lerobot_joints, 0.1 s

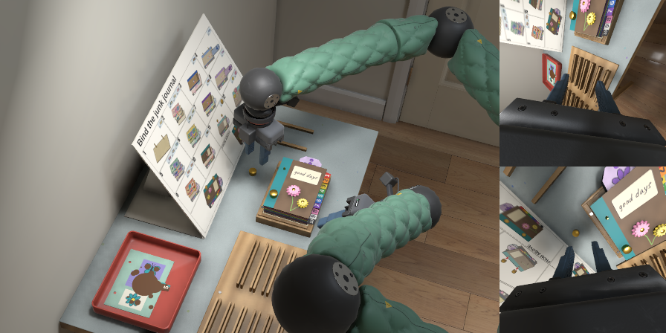R joints 97 37 -88 98 -84 95 -12, 799 -116 85, 0 0 -100, -96 28 0, 34. L joints 137 23 -118 141 73 -78 38, 550 25 132, 70 12 -71, -70 -12 -71, 50. Torso joints 449. Base. Camera 276 971 1524, 28 -56 -78, -88 -48 3
{"right_j1.pos": 97.2, "right_j2.pos": 36.6, "right_j3.pos": -87.9, "right_j4.pos": 98.1, "right_j5.pos": -84.0, "right_j6.pos": 95.2, "right_j7.pos": -12.1, "right_grip.pos": 30, "left_j1.pos": 137.3, "left_j2.pos": 22.6, "left_j3.pos": -117.8, "left_j4.pos": 141.4, "left_j5.pos": 73.3, "left_j6.pos": -77.8, "left_j7.pos": 37.5, "left_grip.pos": 46, "t1.pos": 448.6, "forward.pos": 0.0, "left.pos": 0.0, "turn_left.pos": 0.0}

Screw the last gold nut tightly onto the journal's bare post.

{"right_j1.pos": 96.4, "right_j2.pos": 36.9, "right_j3.pos": -88.5, "right_j4.pos": 96.7, "right_j5.pos": -84.7, "right_j6.pos": 94.5, "right_j7.pos": -38.6, "right_grip.pos": 30, "left_j1.pos": 137.4, "left_j2.pos": 22.7, "left_j3.pos": -117.7, "left_j4.pos": 141.4, "left_j5.pos": 73.4, "left_j6.pos": -77.8, "left_j7.pos": 37.4, "left_grip.pos": 46, "t1.pos": 447.4, "forward.pos": 0.0, "left.pos": 0.0, "turn_left.pos": 0.0}
